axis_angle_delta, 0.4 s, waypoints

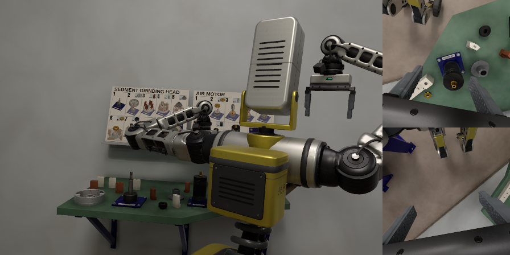R 255 -115 424, 0 0 -100, 0 100 0, 110. L 242 343 214, 1 0 -100, -2 100 0, 80. Base. Camera -714 -283 418, 81 58 -7, 58 -81 5

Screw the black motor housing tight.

right position: 0.0 0.0 0.0
left position: -0.1 0.0 0.0; rotation: -0.63 0.70 0.35 0.4
base: 0.1 0.0 0.0
